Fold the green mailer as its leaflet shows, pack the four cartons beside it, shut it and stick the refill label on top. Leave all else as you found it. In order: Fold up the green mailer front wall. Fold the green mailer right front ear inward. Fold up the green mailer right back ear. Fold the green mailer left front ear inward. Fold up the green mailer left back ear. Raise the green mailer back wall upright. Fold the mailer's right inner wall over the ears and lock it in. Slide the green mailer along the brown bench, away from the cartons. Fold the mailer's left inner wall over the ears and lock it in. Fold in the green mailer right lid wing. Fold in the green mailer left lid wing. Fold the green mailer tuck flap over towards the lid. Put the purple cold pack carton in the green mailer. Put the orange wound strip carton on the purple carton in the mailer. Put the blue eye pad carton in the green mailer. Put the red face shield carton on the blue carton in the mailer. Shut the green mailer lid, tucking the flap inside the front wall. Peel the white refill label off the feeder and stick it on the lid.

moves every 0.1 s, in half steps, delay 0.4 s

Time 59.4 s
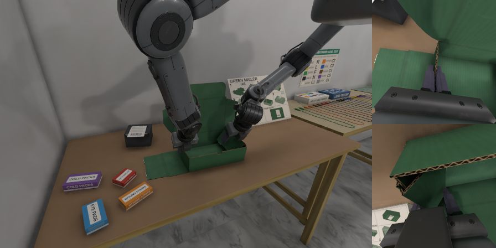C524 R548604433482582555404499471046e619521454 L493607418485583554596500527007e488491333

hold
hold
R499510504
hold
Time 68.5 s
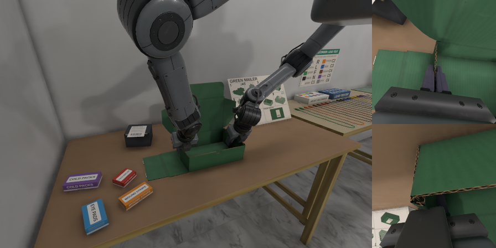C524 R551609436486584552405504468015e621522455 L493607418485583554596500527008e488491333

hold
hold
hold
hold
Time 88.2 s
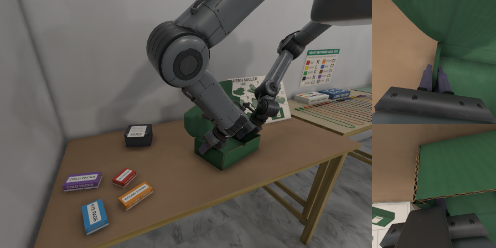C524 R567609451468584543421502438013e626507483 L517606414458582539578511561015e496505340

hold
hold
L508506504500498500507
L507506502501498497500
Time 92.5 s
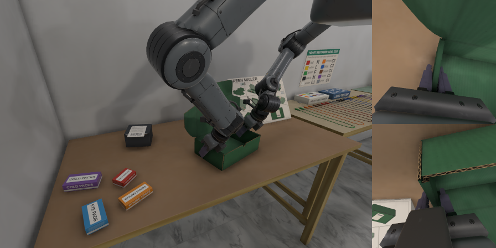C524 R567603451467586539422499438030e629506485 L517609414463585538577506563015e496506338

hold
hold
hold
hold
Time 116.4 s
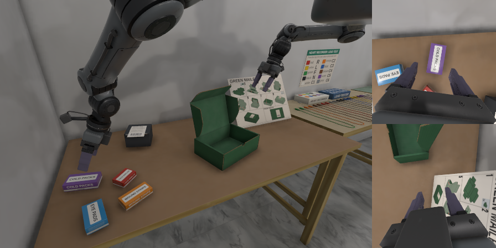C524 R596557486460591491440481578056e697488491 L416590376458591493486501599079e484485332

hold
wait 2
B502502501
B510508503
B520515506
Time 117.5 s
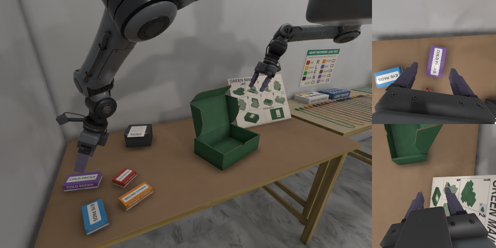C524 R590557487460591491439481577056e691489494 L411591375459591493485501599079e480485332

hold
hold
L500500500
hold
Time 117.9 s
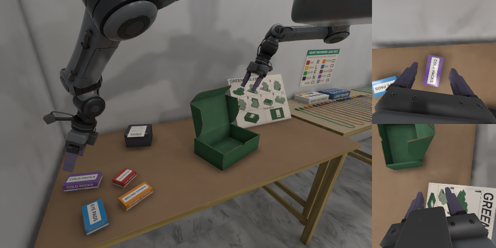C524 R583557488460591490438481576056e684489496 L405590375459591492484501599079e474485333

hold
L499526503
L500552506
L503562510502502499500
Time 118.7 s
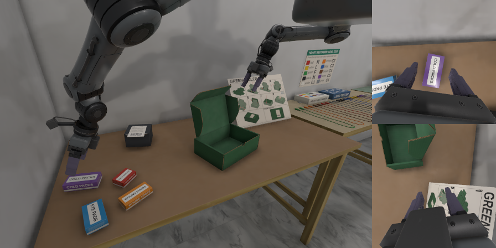C524 R583557488460591490438481577056e684489496 L405596376459591492484501599079e476488336

L500536500
L499520498
hold
hold
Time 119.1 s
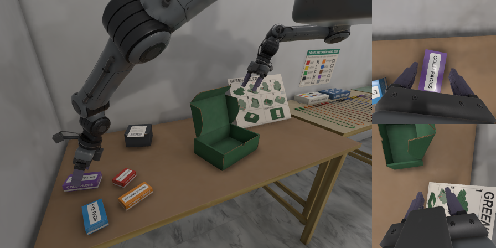C524 R583557488460591490438481576056e684489496 L405607377459591493484500599079e478495344

L500500500
L501502502500500500495
hold
L500500500
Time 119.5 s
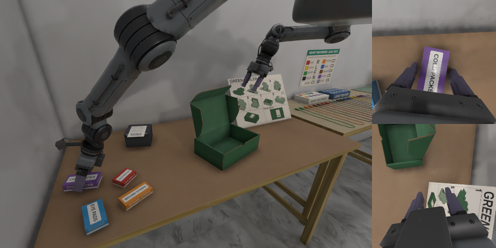C524 R583557488460591490438481576056e684489496 L405612377459591493484500599079e480499349

hold
L500500500500500500495
hold
L500500500500500500495
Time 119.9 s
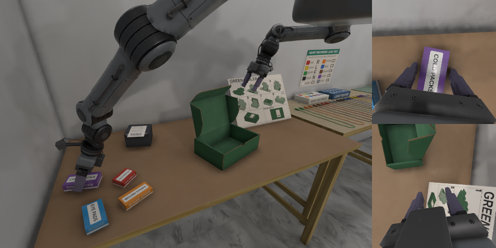C524 R583557488460591490438481576056e684489496 L405613377459591493484500599079e480499349

hold
L500500500500500500495
hold
L500500500500500500495
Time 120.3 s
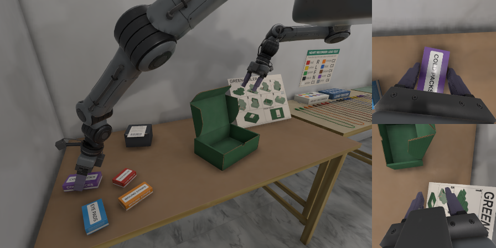C524 R583557488460591490438481577056e684489496 L405612377459591493484500599069e480499349

hold
L500494500
L501470502
L503444501500500500495
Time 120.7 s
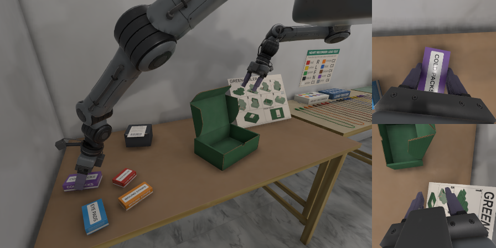C524 R583557488460591490438481576056e684489496 L405612377459591493484500599059e480499349

L511426503
L527424506500500500500
L535434510
L535446512
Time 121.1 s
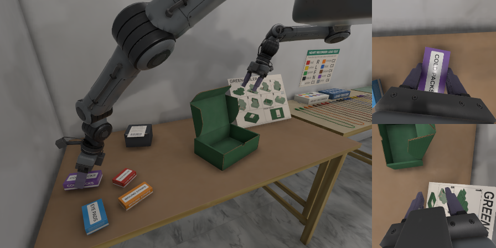C524 R584557489460591490438481576056e684489496 L405610378459591493484500599058e479497346

L526458510
L517472507
L508486504500500500504
L503496501
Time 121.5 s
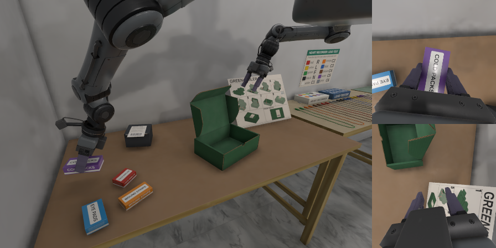C524 R583557488460591490438481576056e684489496 L410594379458590493484500599057e476487333

hold
hold
hold
hold
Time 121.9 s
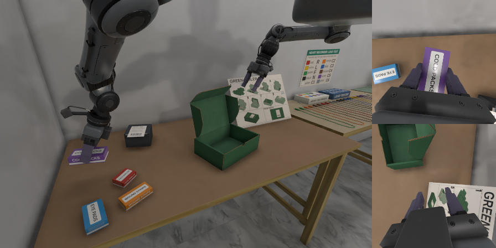C524 R583557488460591490438481577056e684489496 L414587381458591493484500599057e475483329

B500500505
B500500519
B500500535
B500500544
B500500540
B500500526
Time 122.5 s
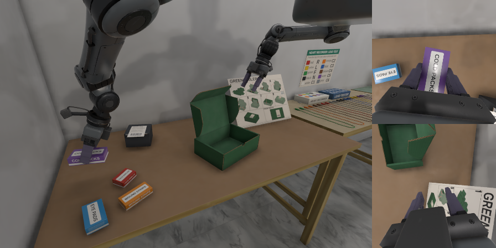C524 R582557488460591490437481576056e684489496 L415588378458591493483500599057e475483329

hold
hold
hold
hold
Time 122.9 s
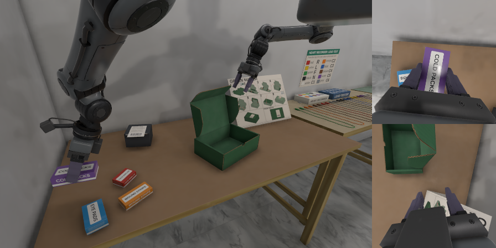C524 R570557485462591485429481568056e670489505 L416587355459591488472500596057e483483314

hold
L552500519500512500500
L607500537500526500500
L629502540500530500500
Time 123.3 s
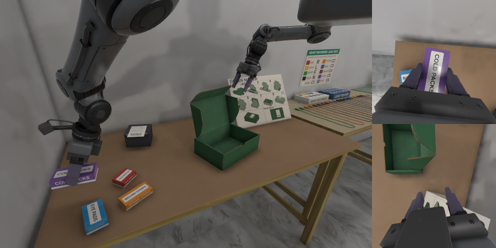C524 R569557485462591485429481567056e668489506 L417587355459591488471500596057e484483312

L625500542500530500500
L621498543500530500500
L623500542500528500500
L625502542499528498500
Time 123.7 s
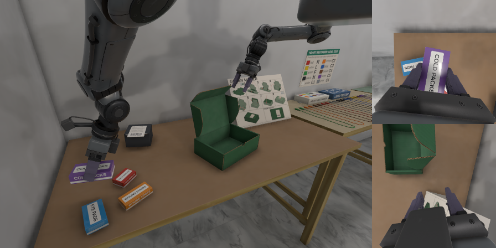C524 R569557485462591485429481567056e668489506 L432587360458590493483500599057e485481308

L623502542499530498500
L623500542502530499500
L623500542502530499500
L620500541500530500500
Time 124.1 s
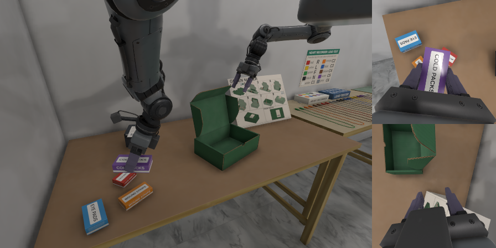C524 R569557485462591485429481567056e668489506 L459587369457590502505500600057e488480302

L617500542500530500500e502530520
L620500547500536500500
L622500551500544500500
L621500555502552499500
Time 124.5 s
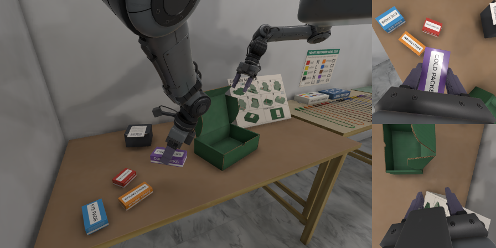C524 R569557485462591485429481567056e668489506 L486587379459591512528500596057e490484302

L613500562502552499500
L597500567500534500500
L586502571500516500500
L582504577500508500500
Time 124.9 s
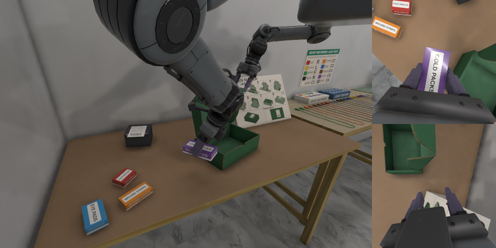C524 R569557485462591485429481567056e668489506 L514587389465591523556500583057e490492309

L580504579500508500500
L580502579500508500500
L578502578500508500500
L569502570502506499500
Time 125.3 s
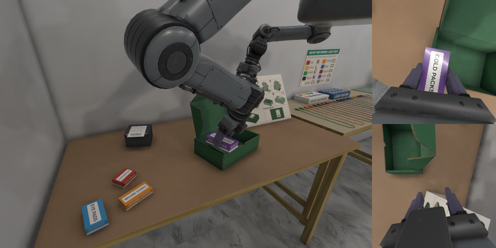C524 R569557485462591485429481567056e668489506 L535588405471591531573500568057e490503327

L558500557502506499500
L541500541
L528500527
L513500515
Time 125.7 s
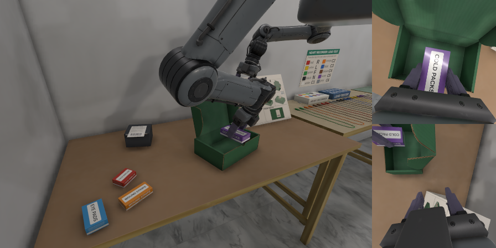C524 R569557485462591485429481567056e668489506 L552589422473591532577501564057e500516344

L503500503500502500500
hold
hold
hold
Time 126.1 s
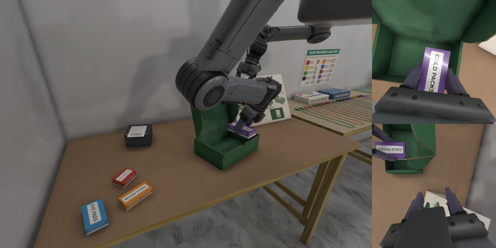C524 R569557485462591485429481567056e668489506 L560589430473590533578500562057e508521353

hold
L498500501
L499498503
hold
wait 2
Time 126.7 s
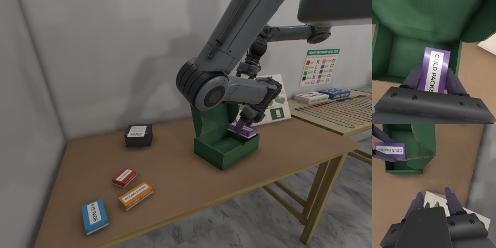C524 R569557485462591485429481567056e668489506 L560589430474590533579500562057e508522353

L485508519
L474520536500498500500
L478544530e530516490
L490568514e527514498
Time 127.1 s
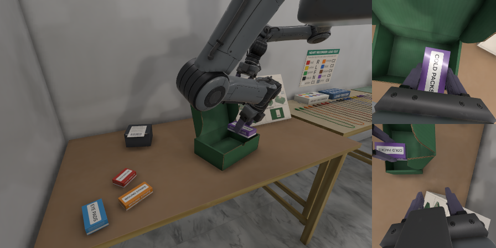C524 R569557485462591485429481567056e668489506 L560589431474590533579500562057e509522353

L496580506e521510508
L496578506
L497556503
L499534498
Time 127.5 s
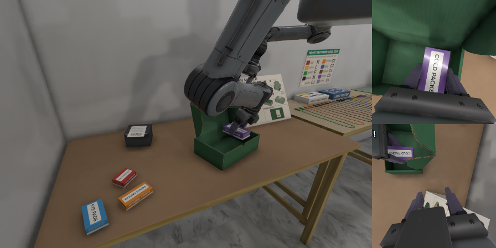C524 R569557485462591485429481567056e668489506 L556596436474591533578500563057e513525351

L499516498
hold
hold
L500500500
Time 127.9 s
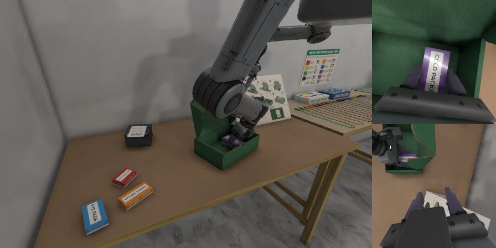C524 R569557485462591485429481567056e668489506 L555611437473590533578500562057e518527353

hold
hold
hold
L500500500500500500515
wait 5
L500498500
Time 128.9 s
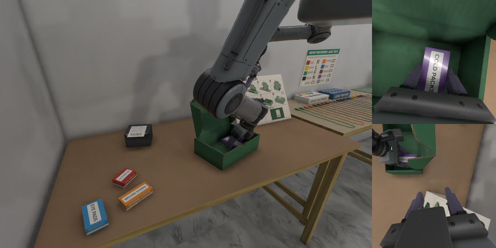C524 R569557485462591485429481567056e668489506 L555612437473590533578500562057e518527353

L502466499
L503424497
L506410479
L512420458
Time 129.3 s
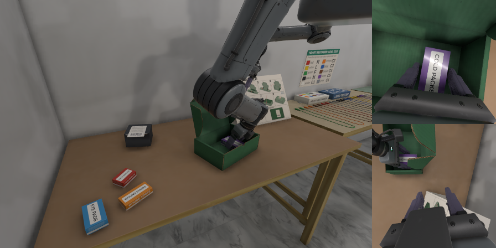C524 R569557485462591485429481567056e668489506 L555612437473590533578500562072e518527353

L497440440500498500500
L472460427499494498500
L439478417497490499500
L420494410497488499500
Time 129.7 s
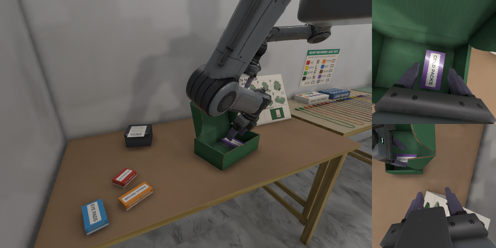C524 R569557485462591485429481567056e669489506 L556598435473590533578500562072e513524352

L412500411499488498500
L410502411500486500500e461440405
L406500417499482498500e481442395
L407502421499478498500e494442391
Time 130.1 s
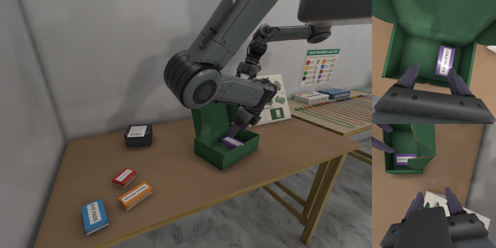C524 R569557485462591485429481567056e669489506 L550588420473591532576499565072e501516343

L407500433501464496500e503450411
L413500451500448494500e506466439
L415500458499442492500e514484458
L415502458499440492500e521500466
